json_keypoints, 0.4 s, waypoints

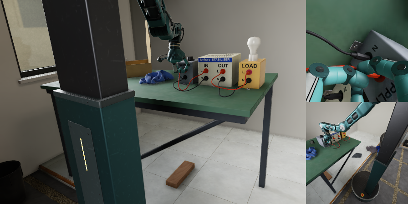R 599 206 78, 45 4 -89, 89 10 45, 1, tips 0 8 126, 8 4 141, -8 5 141. Base. Camera -435 -523 305, 70 65 -30, 66 -74 -8
{"arm": {"points": [545.3, 200.7, 185.3, 589.8, 204.6, 73.4, 608.1, 206.6, 82.7], "thumb": [0.0, 8.0, 126.1], "index": [7.7, 4.5, 141.0], "middle": [-7.8, 4.5, 141.1]}, "base": [0.0, 0.0, 0.000]}

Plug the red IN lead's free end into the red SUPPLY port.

{"arm": {"points": [558.1, 201.3, 183.5, 594.5, 204.2, 67.4, 630.6, 208.3, 86.0], "thumb": [0.0, 7.7, 126.8], "index": [-21.3, -12.5, 110.0], "middle": [21.0, -12.4, 110.2]}}
